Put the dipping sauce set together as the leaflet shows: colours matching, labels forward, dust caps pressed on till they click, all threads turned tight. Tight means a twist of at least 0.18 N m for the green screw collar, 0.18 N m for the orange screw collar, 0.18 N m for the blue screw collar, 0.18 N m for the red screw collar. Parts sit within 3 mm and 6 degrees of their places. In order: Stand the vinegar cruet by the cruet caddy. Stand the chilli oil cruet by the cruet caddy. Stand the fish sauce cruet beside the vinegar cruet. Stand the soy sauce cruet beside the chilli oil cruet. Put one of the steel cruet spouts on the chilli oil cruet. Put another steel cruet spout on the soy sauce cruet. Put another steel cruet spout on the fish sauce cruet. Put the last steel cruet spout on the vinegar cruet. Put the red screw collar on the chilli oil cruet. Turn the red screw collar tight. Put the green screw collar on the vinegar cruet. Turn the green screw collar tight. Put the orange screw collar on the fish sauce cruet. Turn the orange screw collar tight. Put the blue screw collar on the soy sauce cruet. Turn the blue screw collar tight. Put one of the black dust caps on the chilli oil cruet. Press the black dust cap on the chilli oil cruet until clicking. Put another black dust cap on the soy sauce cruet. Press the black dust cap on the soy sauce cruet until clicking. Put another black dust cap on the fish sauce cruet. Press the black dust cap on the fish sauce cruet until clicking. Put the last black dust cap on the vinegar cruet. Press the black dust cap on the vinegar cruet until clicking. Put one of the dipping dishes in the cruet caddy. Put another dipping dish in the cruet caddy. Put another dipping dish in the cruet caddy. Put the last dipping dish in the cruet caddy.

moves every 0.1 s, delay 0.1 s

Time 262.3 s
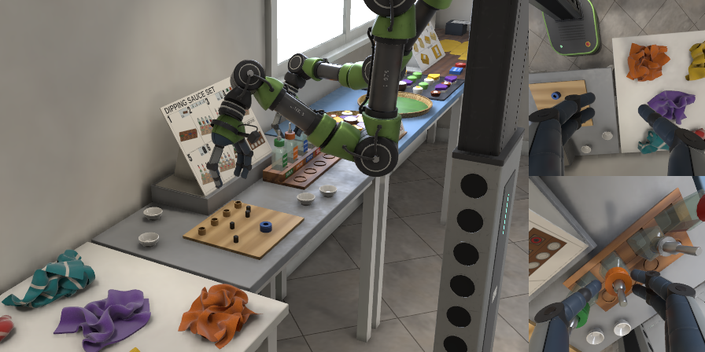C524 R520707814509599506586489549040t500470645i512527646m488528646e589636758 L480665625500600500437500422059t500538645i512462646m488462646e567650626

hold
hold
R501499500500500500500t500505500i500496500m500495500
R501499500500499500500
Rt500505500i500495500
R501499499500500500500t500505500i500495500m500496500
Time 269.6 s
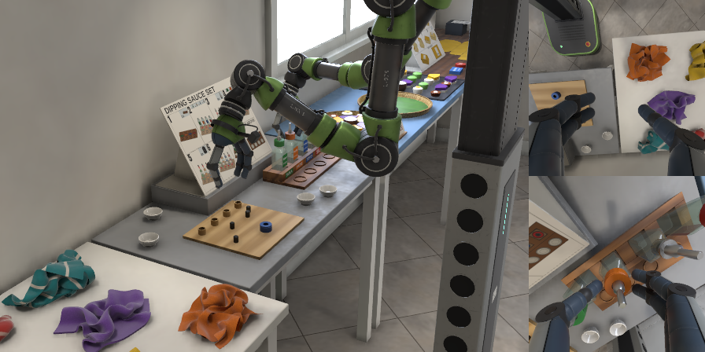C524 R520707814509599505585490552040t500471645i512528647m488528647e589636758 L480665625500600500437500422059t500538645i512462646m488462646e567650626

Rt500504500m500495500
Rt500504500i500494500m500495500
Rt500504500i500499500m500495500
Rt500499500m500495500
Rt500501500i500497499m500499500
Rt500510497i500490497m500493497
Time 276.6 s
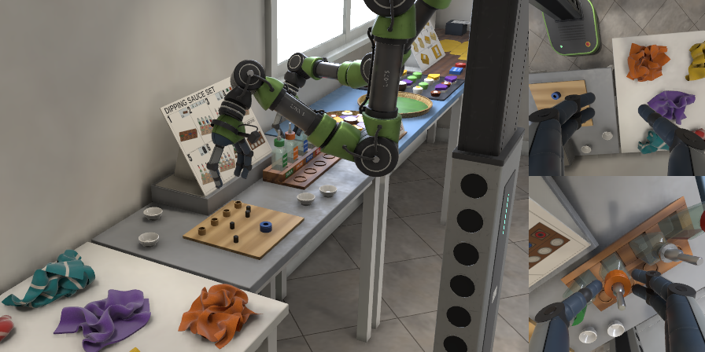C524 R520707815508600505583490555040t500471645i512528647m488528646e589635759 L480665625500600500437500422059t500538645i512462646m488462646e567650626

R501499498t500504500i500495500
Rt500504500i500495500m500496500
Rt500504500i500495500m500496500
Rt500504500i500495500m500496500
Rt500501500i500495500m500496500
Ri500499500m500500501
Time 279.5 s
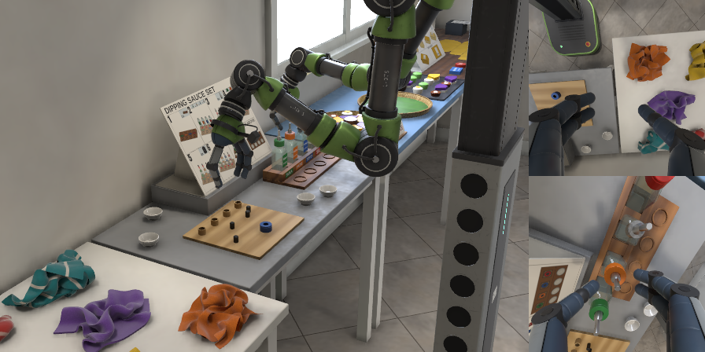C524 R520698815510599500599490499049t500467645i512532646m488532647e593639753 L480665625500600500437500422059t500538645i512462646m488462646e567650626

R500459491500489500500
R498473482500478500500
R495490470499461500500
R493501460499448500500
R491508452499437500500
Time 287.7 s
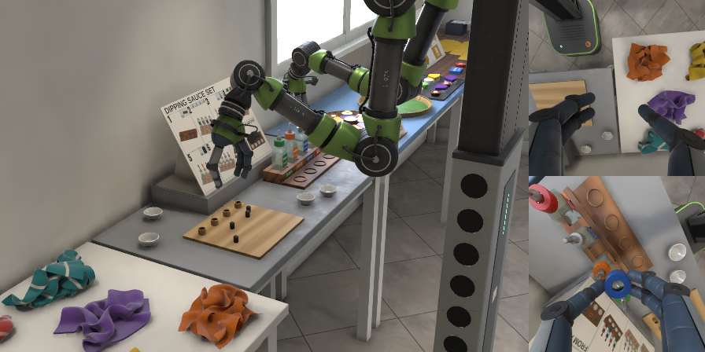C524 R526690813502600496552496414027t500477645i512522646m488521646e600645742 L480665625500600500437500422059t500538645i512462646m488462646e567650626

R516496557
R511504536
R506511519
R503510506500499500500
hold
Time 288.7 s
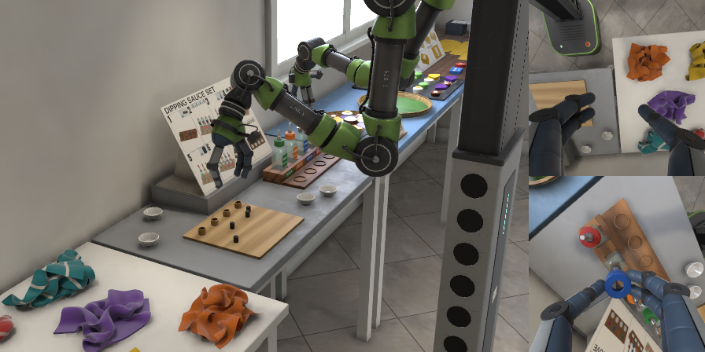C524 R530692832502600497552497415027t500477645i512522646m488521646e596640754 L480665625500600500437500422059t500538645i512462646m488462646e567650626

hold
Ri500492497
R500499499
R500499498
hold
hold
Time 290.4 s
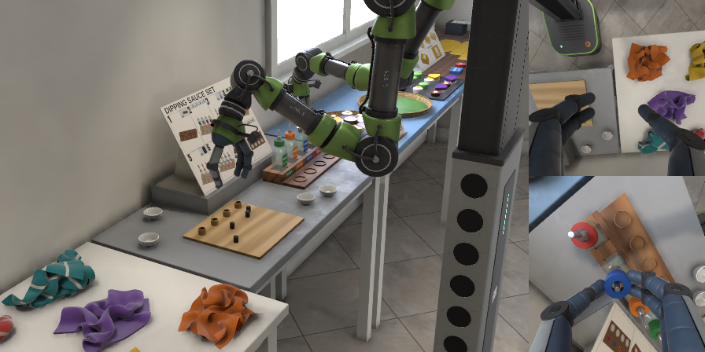C524 R530702832504600498552496415027t500477645i512521646m488521646e595640754 L480665625500600500437500422059t500538645i512462646m488462646e567650626

R501512499
R501509499
hold
hold
hold
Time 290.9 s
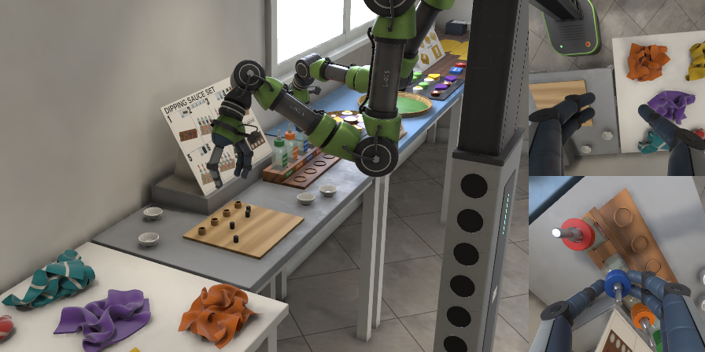C524 R530706832504600498552496415027t500477645i512521645m488521646e595639754 L480665625500600500437500422059t500538645i512462646m488462646e567650626

R501500499
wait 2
R501499499500520500500
R501499499500540500500
R501500499500556500500
R501500500500562499500
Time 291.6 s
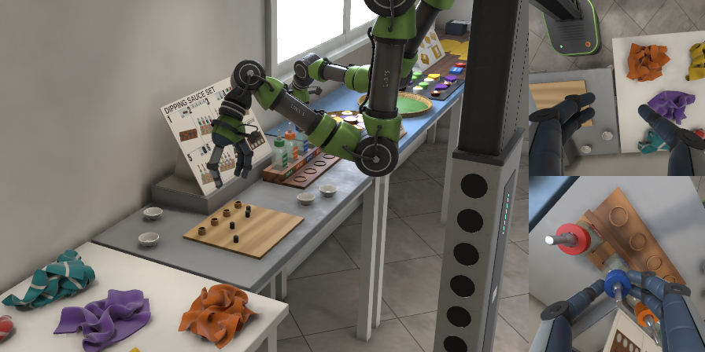C524 R530706832503600497537496407027t500477645i512521645m488521646e593639754 L481665625500600500437500422059t500538645i512462646m488462646e567650626

R501500500501563499500
R501500500501564499500
R501500499501564499500
R501499499500564499500
R501499499500563499500
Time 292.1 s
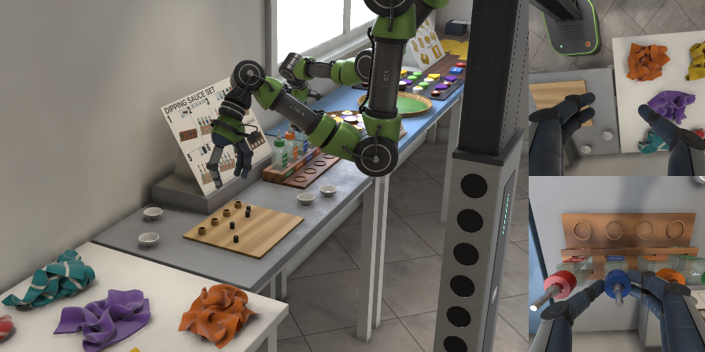C524 R530706832500600496451496413027t500477645i512521645m488521646e583632761 L480665625500600500437500422059t500538645i512462646m488462646e567650626

R502499499500560499500t500510497i500494499m500491498
R502499499500543499500
hold
R502499498499509500500
hold
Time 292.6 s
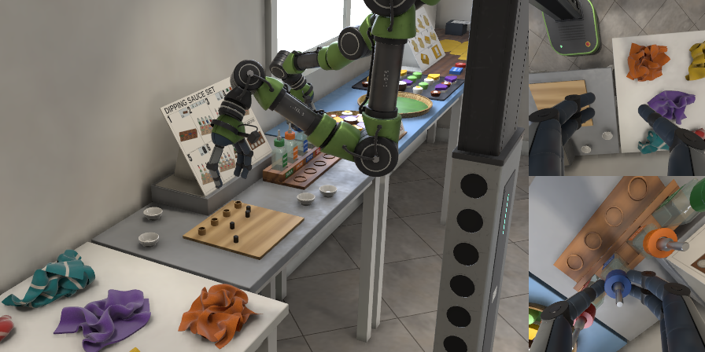C524 R530706832498600497406497467027t500477645i512521646m488521647e572617772 L480665625500600500437500422059t500538645i512462646m488462646e567650626

hold
R501499499
hold
hold
hold
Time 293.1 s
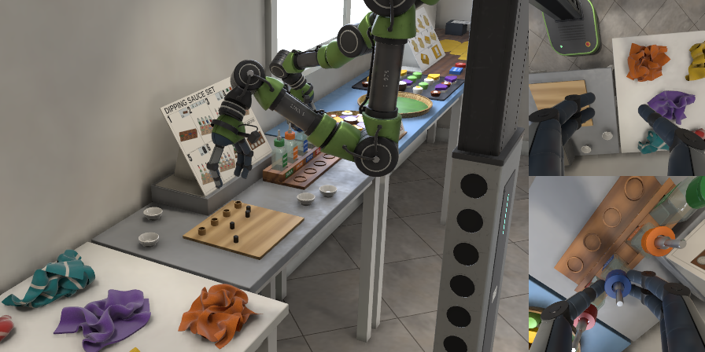C524 R530706832498600496405497470027t500477645i512522646m488521647e572616773 L480665625500600500437500422059t500538645i512462646m488462646e567650626

R501499499500499500500t500505499i500497499m500495499
R501499499500496501500t500501500i500499500m500500501
R501500499500482503500t500498500i500502500m500502500
R501500500500466506500t500497500i500503500m500503500
R502501500499451507500t500496500i500504500m500504500
R502499500497443507500m500504500
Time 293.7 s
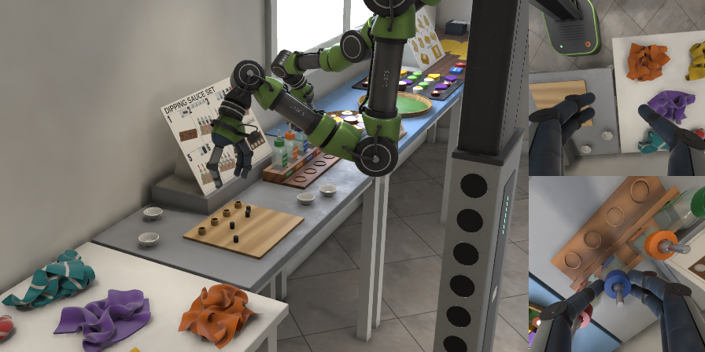C524 R530706832496600495411494455031t500475645i512523646m488523647e575622769 L480665625500600500437500422059t500538645i512462646m488462646e567650626

R502499500496439506500t500498500
R501499501496438504500
R500499501497437502500
R499499501499437501500
R500499500500437501500
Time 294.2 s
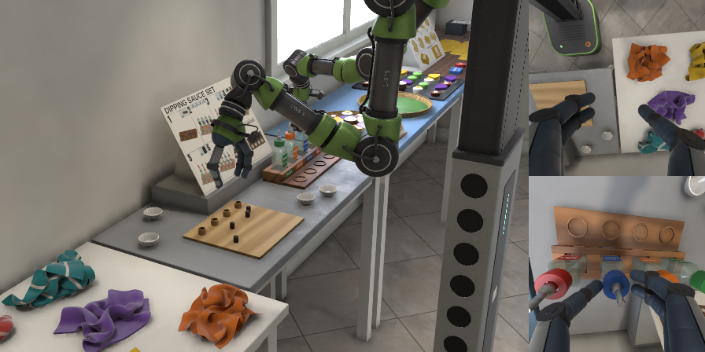C524 R529706832498599484484484403038t500472645i512526646m488527647e587633761 L481665625500600500437500422059t500538645i512462646m488462646e567650626

R500499499500437501500m500501500
R500499500501451501500i500501500
R500499500501471501500
hold
R501499499t500499500i500501500
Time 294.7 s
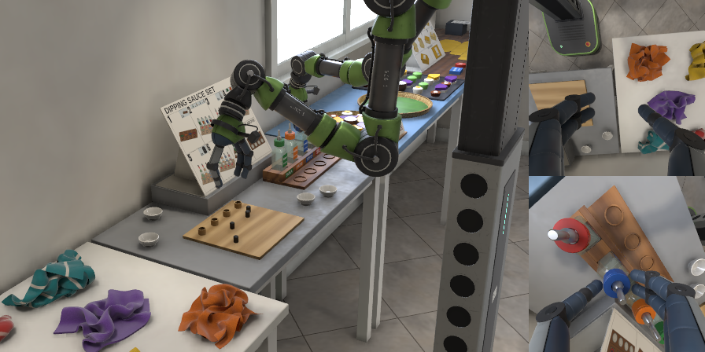C524 R529706832508599486549484414039t500472645i512527646m488528647e590635760 L481665625500600500437500422059t500538645i512462646m488462646e567650626

hold
hold
Rt500505500i500496500m500494499
R501499499500499500500t500505500
hold
R501499499500500500500t500505500i500496500m500495500
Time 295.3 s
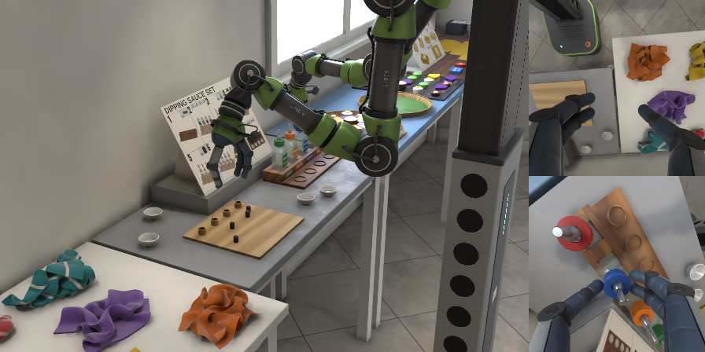C524 R529706832508599487552484416034t500474645i512525646m488524647e590635760 L480665625500600500437500422059t500538645i512462646m488462646e567650626

Rt500499500i500496500
R501499499500504500500i500499500m500501500
R502499499500523500500t500505498i500498499m500498499
R502500499500546500500t500511497i500497499m500496498
R502499500500564500500t500512497i500495499m500493498
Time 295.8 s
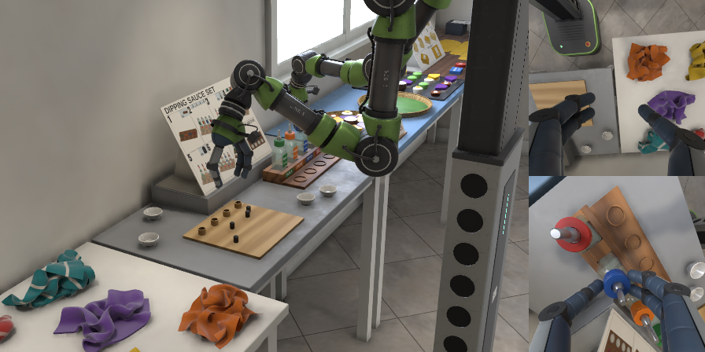C524 R530706832507599486546484413031t500474645i512523646m488522646e590635760 L480665625500600500437500422059t500538645i512462646m488462646e567650626

R502499500500571499500t500507498i500496499m500495498
R502499500500573499500t500507498i500494498m500493498
R502499499501574499500t500508498i500493498m500492498
R503499499501574499500t500509498i500492498
R503499499501574499500
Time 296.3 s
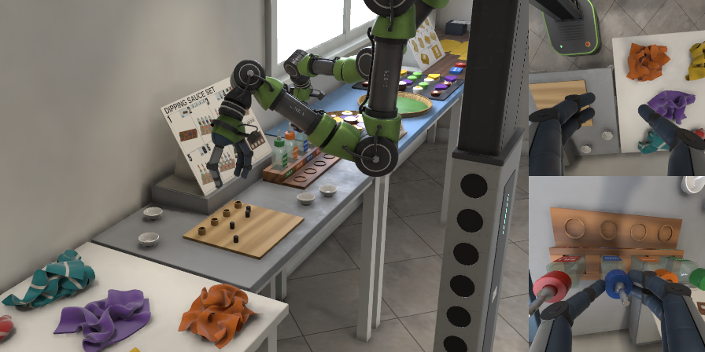C524 R530707832492599485455483412028t500477645i512523646m488522646e585631763 L480665625500600500437500422059t500538645i512462646m488462646e567650626

R502499499500574499500
R502499498500573499500t500509497
R501499498499573499500
R501499497499573500500
R501499497499574500500
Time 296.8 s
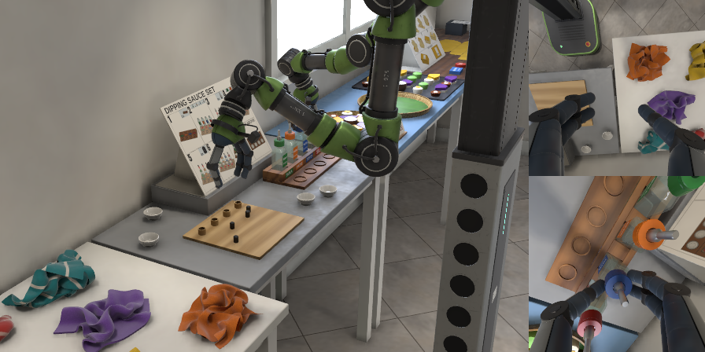C524 R530707832484599500401484495028t500477645i512522646m488521646e578622771 L480665625500600500437500422059t500538645i512462646m488462646e567650626

R501499497500574500500
R501499497499574499500
R501499498499573500500
R500499498499573500500
R500499498499573500500
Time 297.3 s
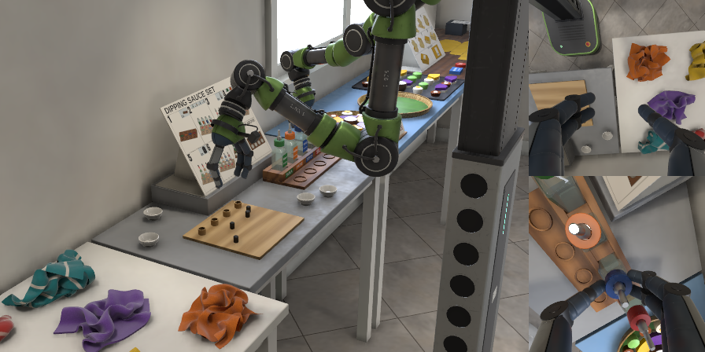C524 R530707832492599514447484583028t500477645i512522646m488521646e577617777 L480665625500600500437500422059t500538645i512462646m488462646e567650626

R500499498499574500500
R499499499500574500500
R500499499500574501500
R500499499500574501500
R500499500500573501500
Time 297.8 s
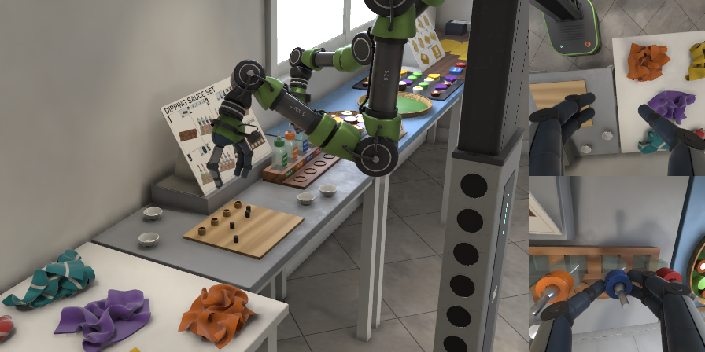C524 R529707832508599514546483587028t500477645i512522646m488521646e584624773 L481665625500600500437500422059t500538645i512462646m488462646e567650626

R500499500500573501500
R500499500500573501500
R500499500501574501500
R500499500501574500500
R500499500501570500500
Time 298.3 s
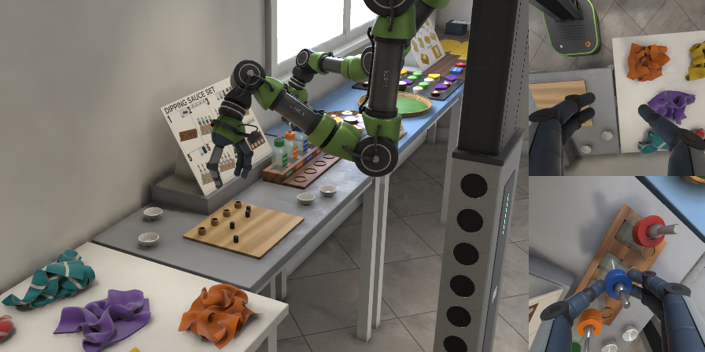C524 R529707832516599500599484503028t500477645i512522646m488521646e590632765 L480665625500600500437500422059t500538645i512462646m488462646e567650626

R500498500501550501500
R500498500501527501500
hold
hold
hold
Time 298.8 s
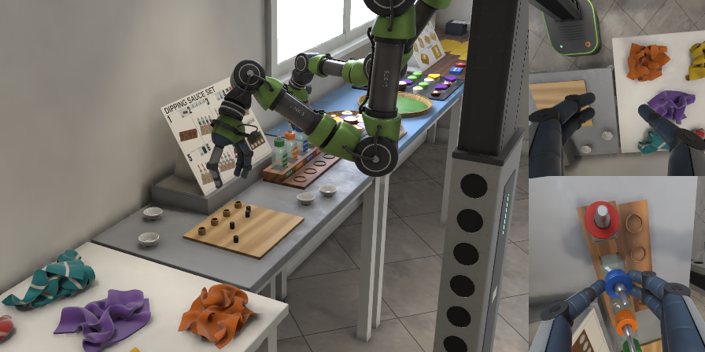C524 R529707832512599491580484443028t500477645i512522646m488521646e591635761 L480665625500600500437500422059t500538645i512462646m488462646e567650626

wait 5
R501498499t500504499i500496499m500496499
R501498499500496500500t500500501i500499500m500499500
R501498498500477500500t500499500i500502500m500502500
R501499497500455500500t500498500i500503500m500503500
R500499497500437500500t500497499i500504500m500504500
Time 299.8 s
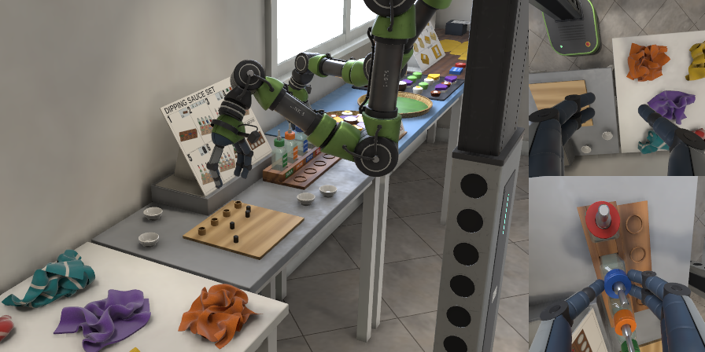C524 R529707832513599491584484448030t500475646i512523647m488522646e591635762 L480665625500600500437500422059t500538645i512462646m488462646e567650626

R500499497500429500500m500503500
R500499498500427501500
R500498499499426501500
R501498498499426501500m500501500
R501498498499426501500i500501500m500502500
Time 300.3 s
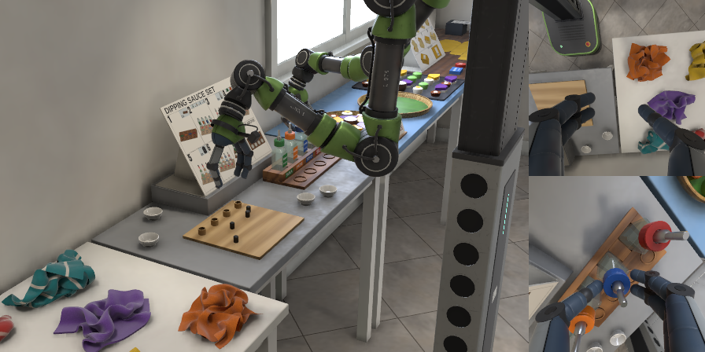C524 R530707831515599507591483539037t500472645i512527647m488526646e589631767 L480665625500600500437500422059t500538645i512462646m488462646e567650626

R502499497499427501500t500499501
R502499498499427501500
R502498498499427500500
R502498498499427500500
R502498498500427500500
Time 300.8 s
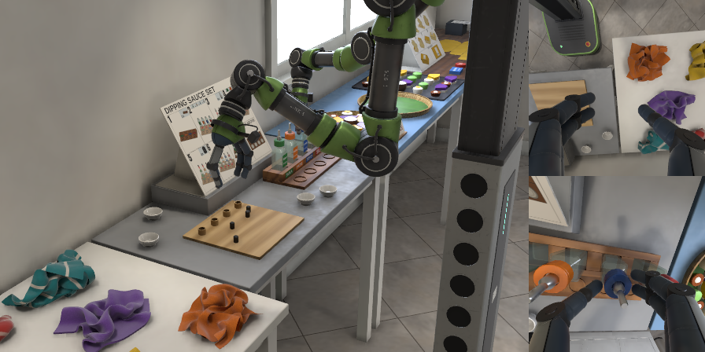C524 R530707832501599516511484598039t500471646i512527647m488528647e582622775 L480665625500600500437500422059t500538645i512462646m488462646e567650626

R502498498500426500500
R502498499500426499500
R502498499500426499500
R502498500500427499500
R502499499500427499500
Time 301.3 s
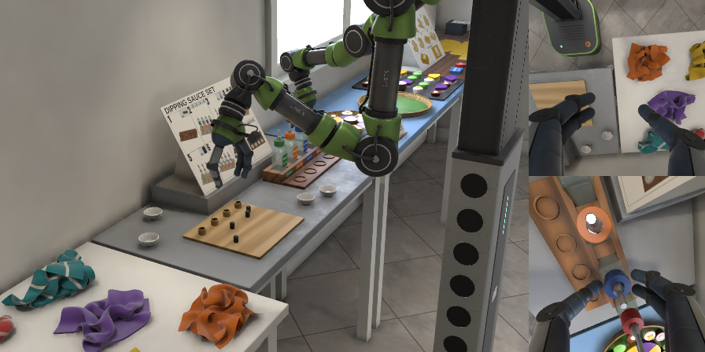C524 R530707832486599510421483558039t500471646i512527647m488528647e577618776 L480665625500600500437500422059t500538645i512462646m488462646e567650626

R502498500500427499500
R502499500500426499500
R501499500501426500500
R501499500501426500500
R501499500501427500500
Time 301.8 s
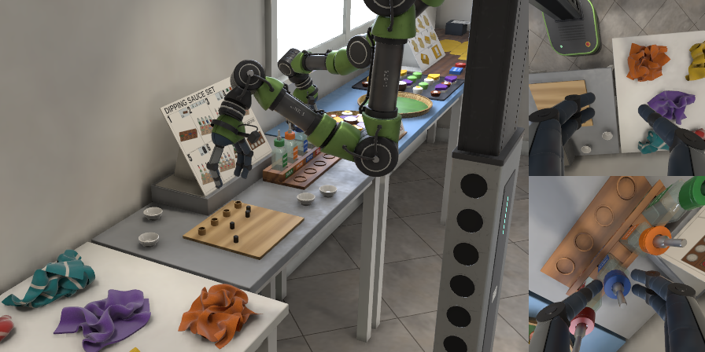C524 R530707832486599491415483451039t500471646i512527647m488528647e581627767 L480665625500600500437500422059t500538645i512462646m488462646e567650626

R500499500501427500500
R500499500501427500500
R500499500501426501500
R500499500501426501500
R499499500501430501500
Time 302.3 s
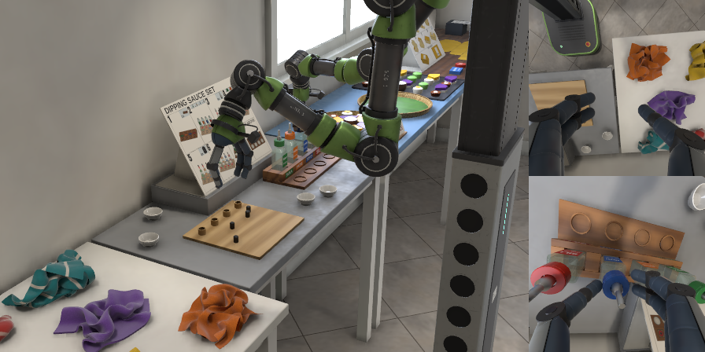C524 R530707832499599483490483402039t500471646i512527647m488528647e587633762 L480665625500600500437500422059t500538645i512462646m488462646e567650626

R499499500501450501500
R500499501501473501500
hold
hold
hold
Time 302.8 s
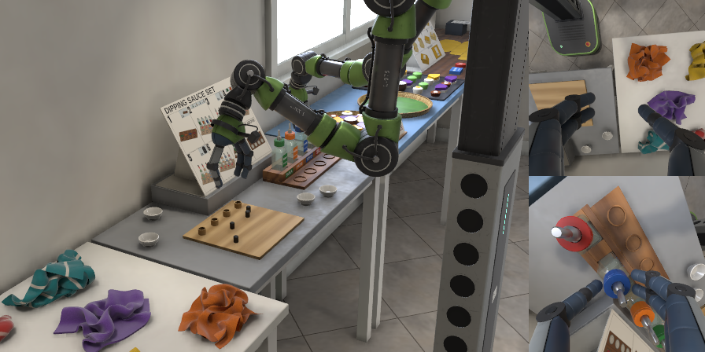C524 R529707832508599487552484416039t500471646i512527647m488528647e590635760 L480665625500600500437500422059t500538645i512462646m488462646e567650626

hold
Rt500505500i500495500m500495500
hold
Rt500505500i500495500m500495500
Rt500506500i500495500m500495500
Rt500501500i500495500m500495500
R501499498500503500500t500502499i500499500m500499500
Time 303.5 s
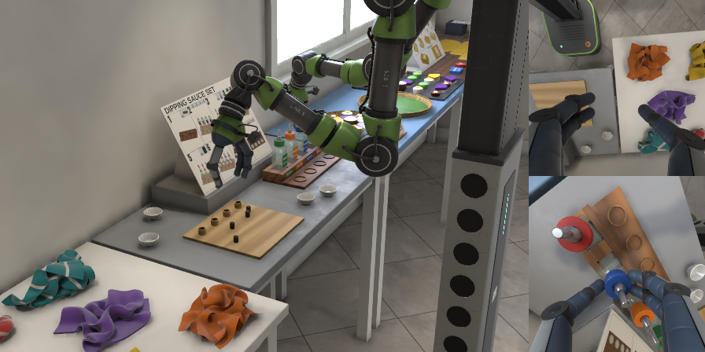C524 R529707832508599486552484416030t500476646i512523647m488523647e590635760 L480665625500600500437500422059t500538645i512462646m488462646e567650626

R502499498500523500500t500507498i500496499m500496499
R503500498500546500500t500512496i500494498m500494498
R503500499500564500500t500513496i500492497m500492497
R502500500500571499500i500491497m500491497
R502499500500573499500
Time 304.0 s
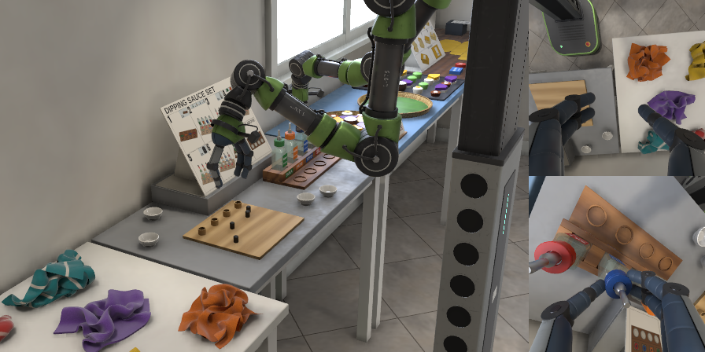C524 R530707832500599483505483402028t500477645i512522647m488522647e589635760 L480665625500600500437500422059t500538645i512462646m488462646e567650626

R502499500501574499500
R502499499501574499500
R502499499501574499500
R502499498500574499500
R502499498500574499500
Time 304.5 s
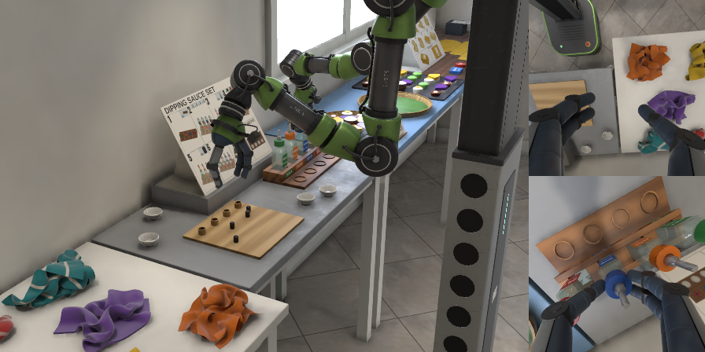C524 R530707832485599493412484456027t500477645i512522647m488522647e580626767 L480665625500600500437500422059t500538645i512462646m488462646e567650626

R502499498500573499500
R501499498500573500500
R501498498499573500500
R501498497499574500500
R501499497499574500500
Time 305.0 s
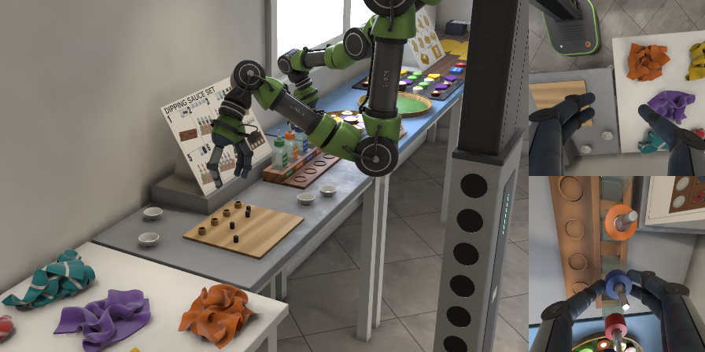C524 R530707832486599508412484545027t500477645i512522646m488522646e577619774 L480665625500600500437500422059t500538645i512462646m488462646e567650626

R500499498499574500500
R500498498499573500500
R500498498499573500500
R500499498500573500500
R499498499500574500500
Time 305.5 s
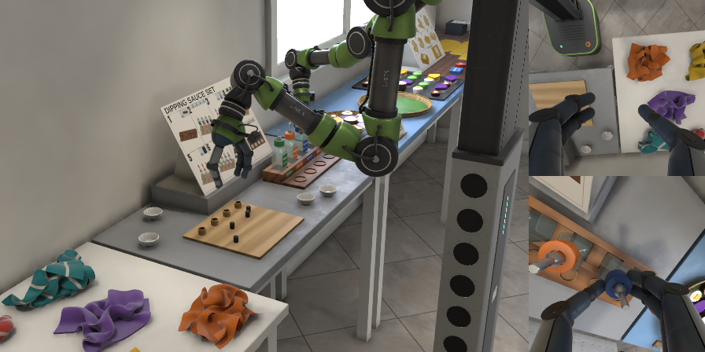C524 R530707832501599516506484599027t500477645i512522646m488522646e581621776 L480665625500600500437500422059t500538645i512462646m488462646e567650626

R500499499500574500500
R500499499500574501500
R500499500500574501500
R500499500500573501500
R500498500500573501500
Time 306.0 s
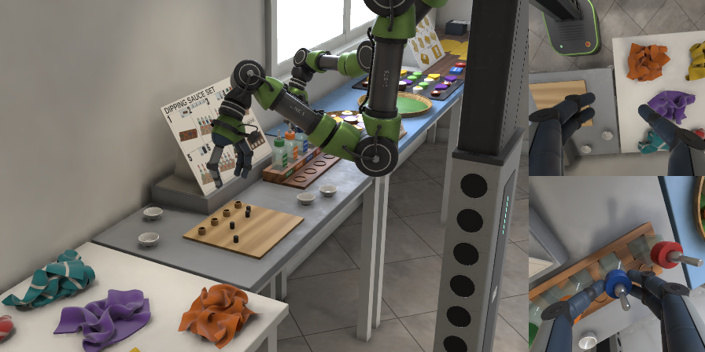C524 R529708832515599506589484543027t500477645i512522646m488522646e588630769 L480665625500600500437500422059t500538645i512462646m488462646e567650626

R501498500501573500500
R501498501501574500500
R501499501501570500500
R500499501502550500500
R500498500502528500500
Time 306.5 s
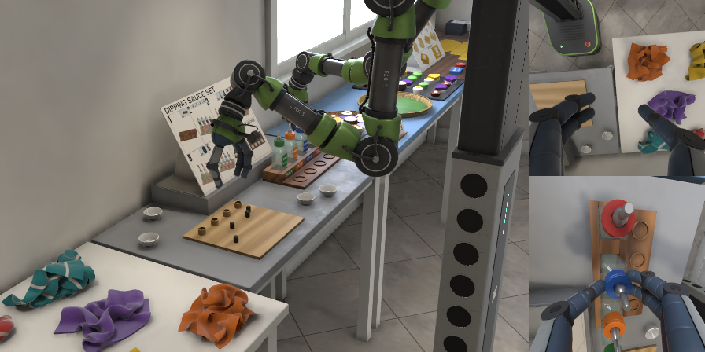C524 R529707832514599491588484456027t500477645i512521646m488522647e591634763 L480665625500600500437500422059t500538645i512462646m488462646e567650626

hold
Ri500494498m500489496
hold
R501499499
Rt500505499i500497500m500494499
Rt500501500i500500501m500500501
R501499498500489500500t500498500i500502500m500502500
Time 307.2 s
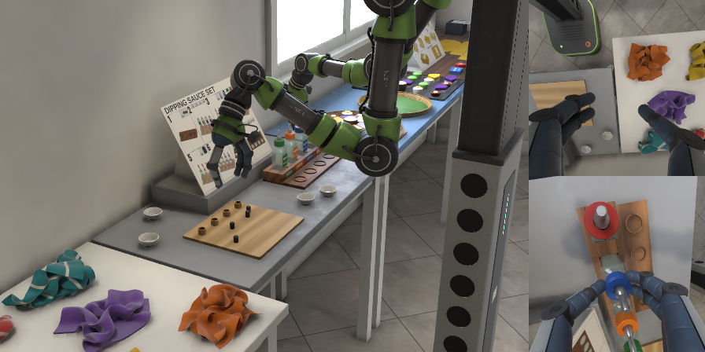C524 R529707832512599491580485443027t500477645i512520646m488524647e591635761 L480665625500600500437500422059t500538645i512462646m488462646e567650626

R501499497500471500500t500497500i500503500m500503500
R501500497500454500500t500496499i500504499m500504499
R501499498500445500500t500496500i500504500
R500499499500441500500m500502500
R500499499500440501500
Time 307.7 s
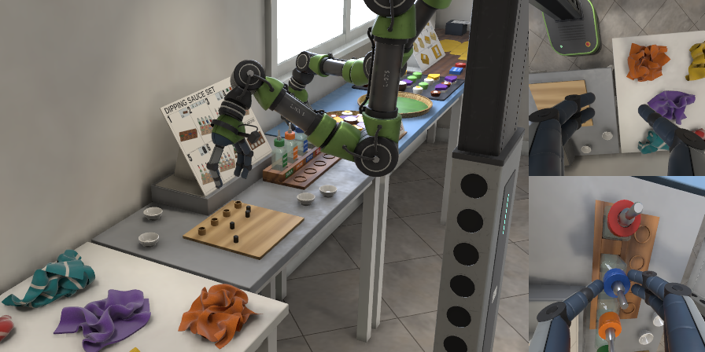C524 R529707831516599497597484480036t500473645i512524646m488528647e591634763 L480665625500600500437500422059t500538645i512462646m488462646e567650626

R500498499500450501500i500502500
R500498498499468501500i500503500
R500498499
hold
hold
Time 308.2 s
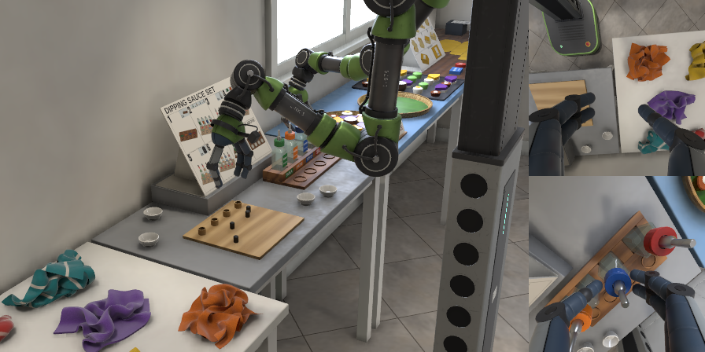C524 R529707831514599506590484540039t500471645i512527646m488529647e589630768 L480665625500600500437500422059t500538645i512462646m488462646e567650626

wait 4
R501500499
hold
hold
hold
Rt500504500i500496500m500495499
Rt500505500
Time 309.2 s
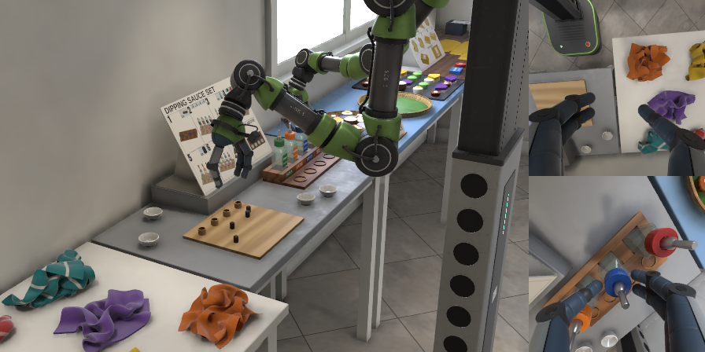C524 R529708832514599506590484540040t500471645i512527646m488529647e588630768 L480665625500600500437500422059t500538645i512462646m488462646e567650626

Ri500496500m500494500
Rt500505500i500496500m500496500
Rt500499500i500499500m500496500
Rt500499500i500501500m500495500
Rt500505498i500496499m500497499
Rt500515495i500490497m500492497
Rt500516495i500489497m500492497
R500499500500502500500t500512497i500491498
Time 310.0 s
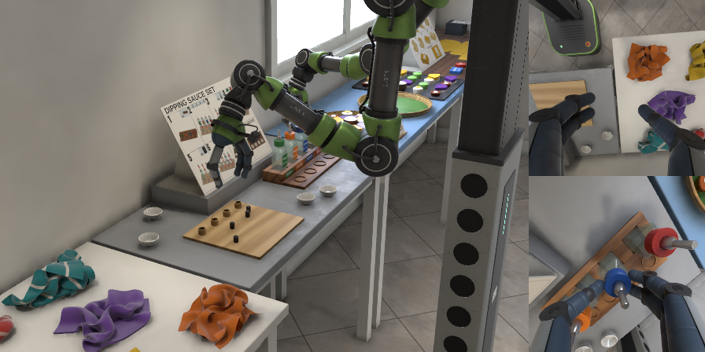C524 R529708832514599506590484540028t500477645i512523646m488521646e588630768 L480665625500600500437500422059t500538645i512462646m488462646e567650626

R500498500500516500500t500513496i500489497m500490497
R501498501501533500500t500515495i500487496m500488496
R501499500501545500500
R501499501501548500500t500518494i500486496m500487496
R501498500500535500500t500520492i500485495m500485495
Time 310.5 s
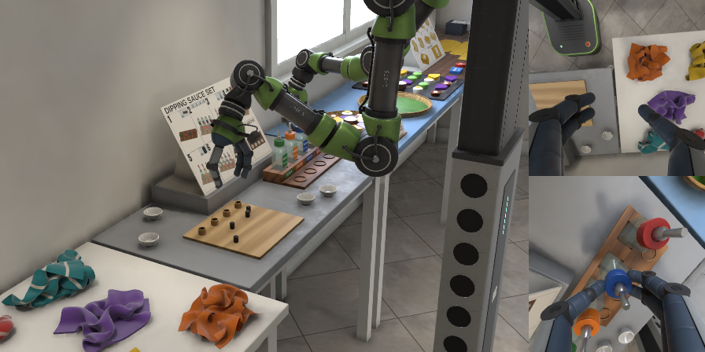C524 R529708832516599502598484513027t500478645i512522646m488521646e590632766 L480665625500600500437500422059t500538645i512462646m488462646e567650626

R501499499500520500500t500522491i500485495m500482494
R501499499
Rm500481493
hold
hold
